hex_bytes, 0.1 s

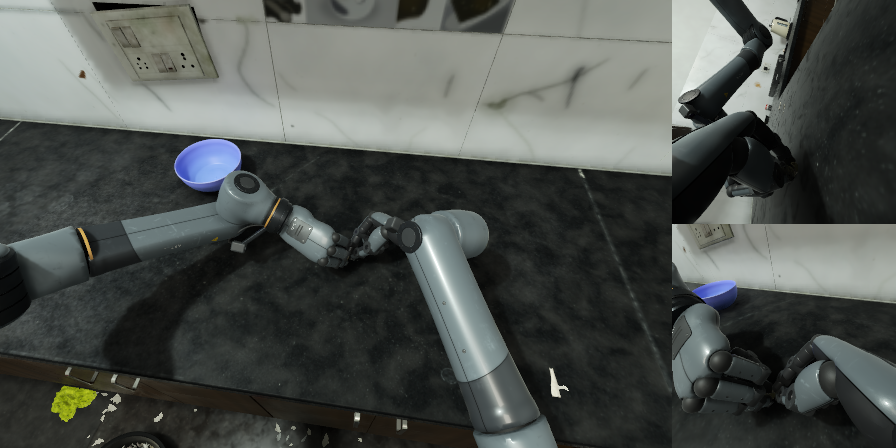R 30 561 356, -63 75 -18, -7 17 98, 0, tips 15 43 123, 24 49 123, 6 44 70, -13 40 62. L 5 563 346, 60 77 22, -63 29 72, 0, tips 16 -39 123, 24 -53 125, 6 -45 64, -14 -43 56. Camera 584, -1 80 60, 100 1 0

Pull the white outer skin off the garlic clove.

800800800800800800FFF8028117F38007F27F18008017E77FF8007E9800800800800800800FFF800800800800800800800800800800800800
